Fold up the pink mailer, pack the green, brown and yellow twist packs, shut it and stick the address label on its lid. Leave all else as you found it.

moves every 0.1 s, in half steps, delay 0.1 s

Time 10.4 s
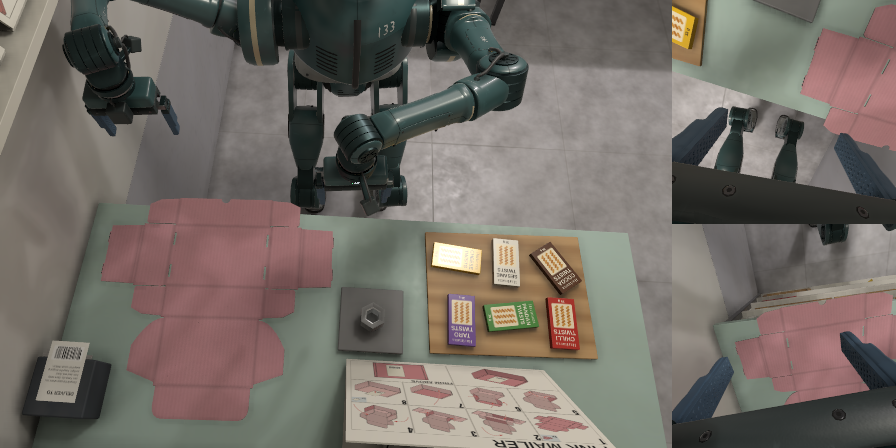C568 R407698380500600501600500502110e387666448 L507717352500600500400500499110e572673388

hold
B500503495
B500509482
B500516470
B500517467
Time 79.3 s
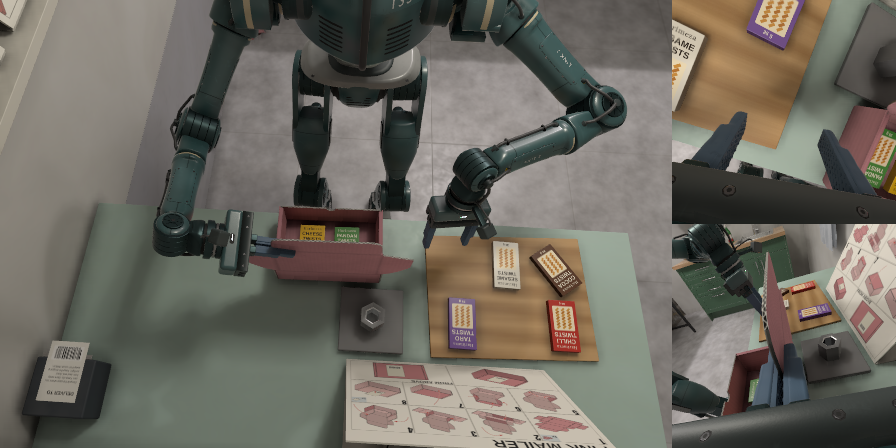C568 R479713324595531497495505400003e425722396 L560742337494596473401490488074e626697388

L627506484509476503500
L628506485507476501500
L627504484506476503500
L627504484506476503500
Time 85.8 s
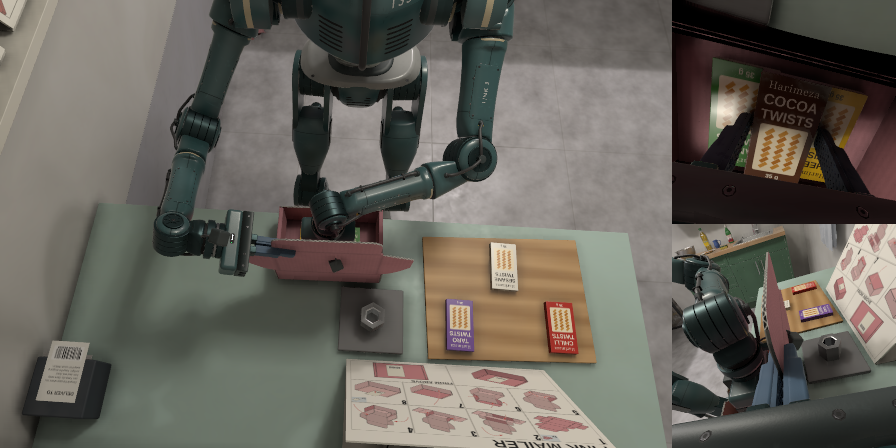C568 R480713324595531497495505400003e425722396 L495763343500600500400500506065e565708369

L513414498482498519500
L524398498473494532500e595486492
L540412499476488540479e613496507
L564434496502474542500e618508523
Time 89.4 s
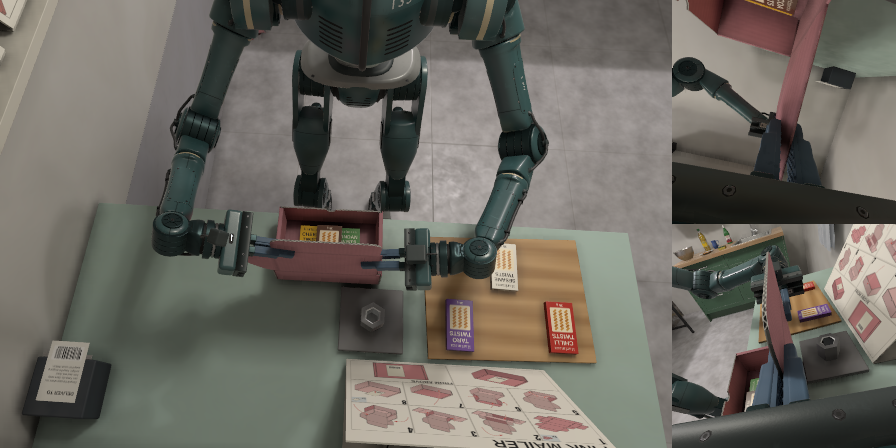C568 R479713324595531496494505400003e425722396 L510724324402521507494504400007e599722385

hold
hold
R503502503500500500528
hold
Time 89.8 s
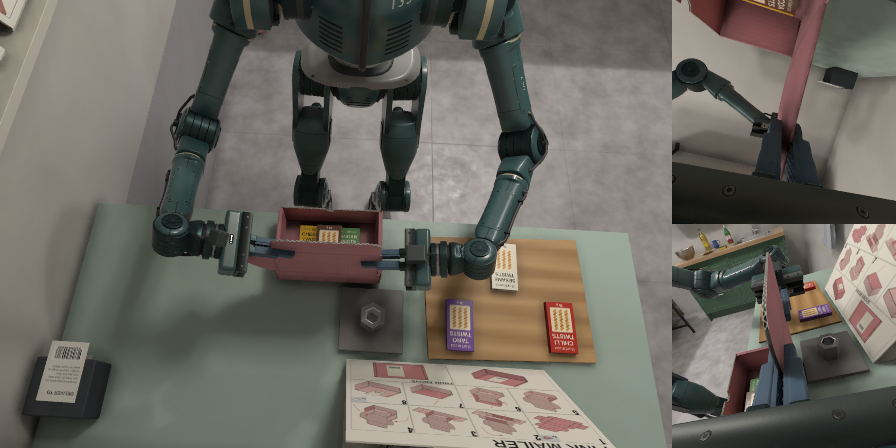C568 R479713324595531496494505400003e425722396 L510724324402521508493504400007e599722385

hold
hold
hold
hold
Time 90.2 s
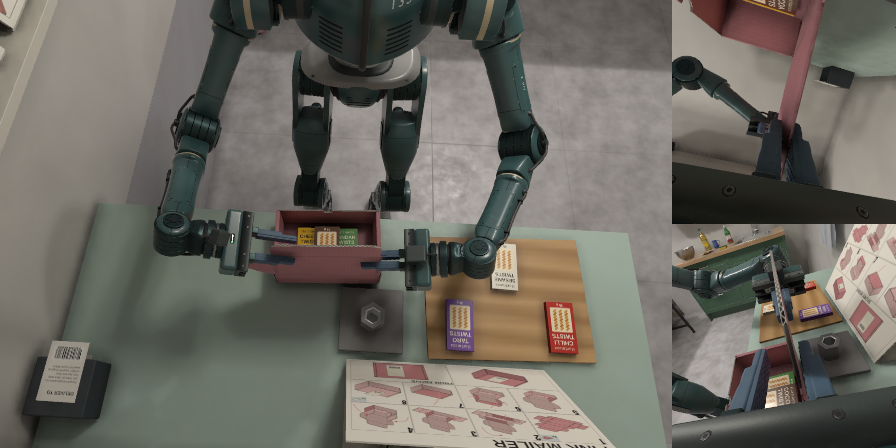C568 R480714324595531496494505400031e425722396 L510724323402520506495505400007e599722385

R480496501500500500515
R446494502
R422492496500500503500
R416496485500504506500
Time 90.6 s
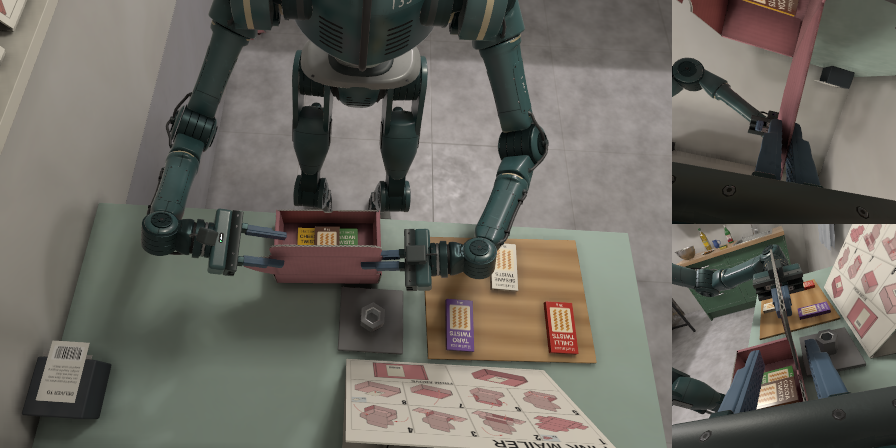C568 R472713324595531496494505400046e423721397 L510724323402520506495505400007e599722385

R428504466500510506500
R444520445500516506500
R467542447500514506500
R488568469502508504500
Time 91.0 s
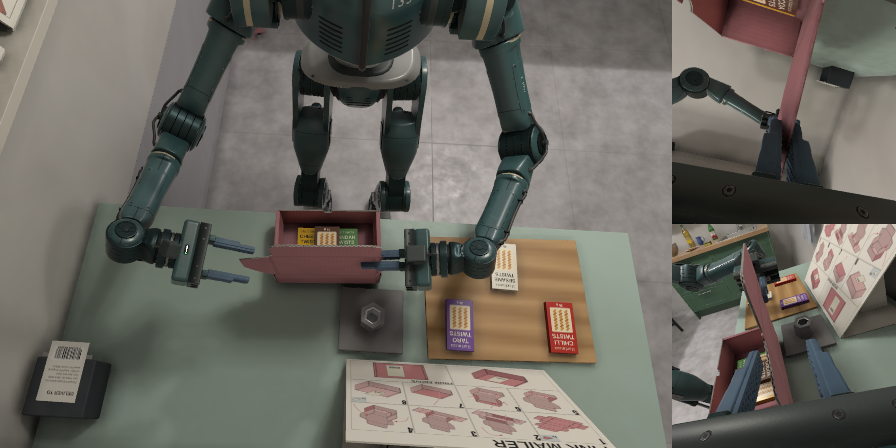C568 R459715316593535489486504401046e418715394 L510724323402520506495505400007e599722385

R499564501500502500500
R497560533501496499500
R505524548498492490500
R519500556497490486503
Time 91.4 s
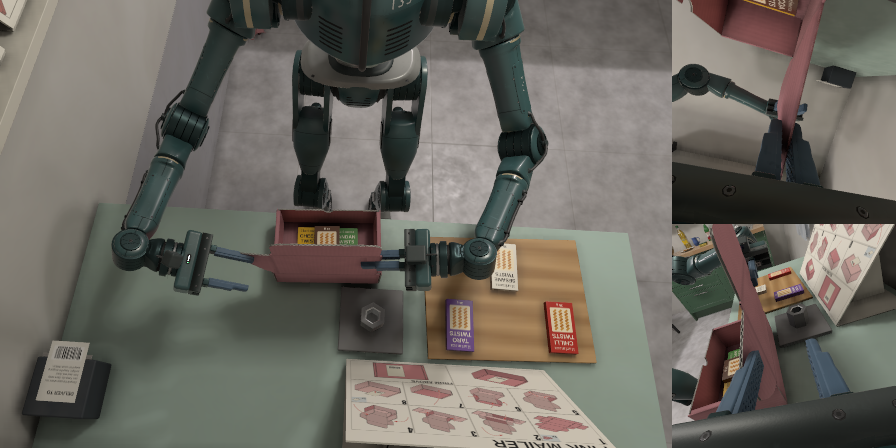C568 R457725317594532489487505401045e419717396 L510724323402520507493505400007e599722385

R533498553498490485503
R545498542498490485500
R554498533497492489500
R560498523
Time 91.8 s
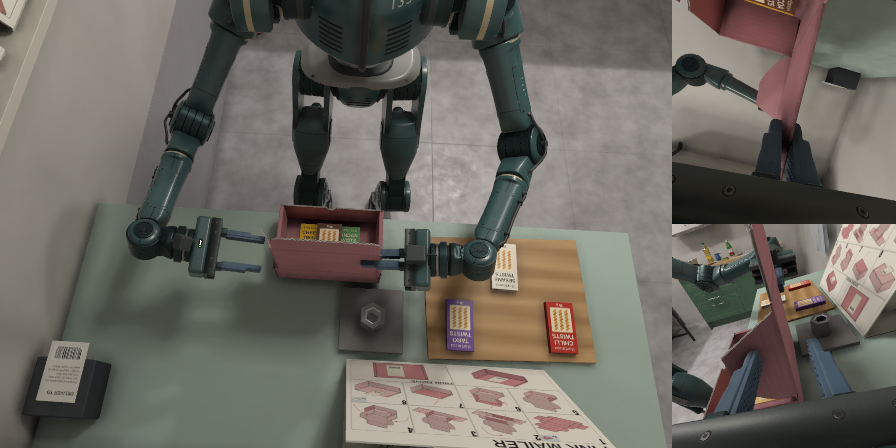C568 R464725327597522494493505400048e420725403 L510724324403520510491505400007e599722385

R552500524489496500500 L500500503489492500500
R531504534469498501500 L501502523468494503500
R511510543455498502500 L501506540453496503500
R505516548448498503500 L502508545449496502500
